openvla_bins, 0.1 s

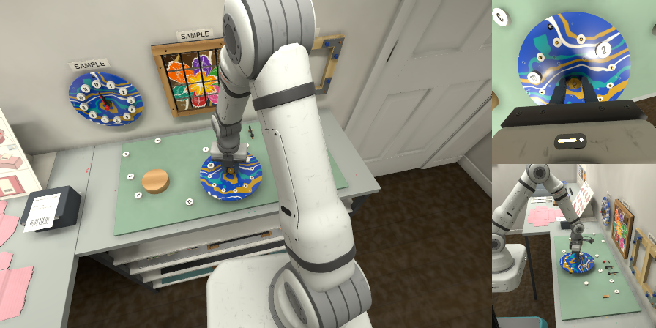R -53 20 842, 0 60 80, 100 6 -4, 30. Base. Head -7 53. Camera 748, 0 -60 -80

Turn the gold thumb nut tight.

128 128 128 128 125 124 70 128 128 128 128 128
